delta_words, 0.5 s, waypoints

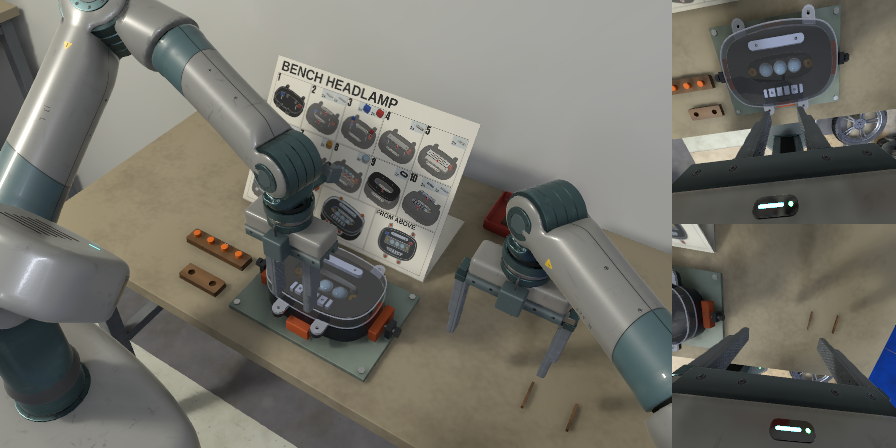R 248 724 497, -1 100 0, 85 1 -53, 128. L -53 731 590, 1 100 0, 84 -1 -54, 49. Camera 840, 1 70 72, 100 -2 0

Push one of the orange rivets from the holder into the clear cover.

R right 0 close 1 L left 136 down 14 away 150 tipaway 0 close 26
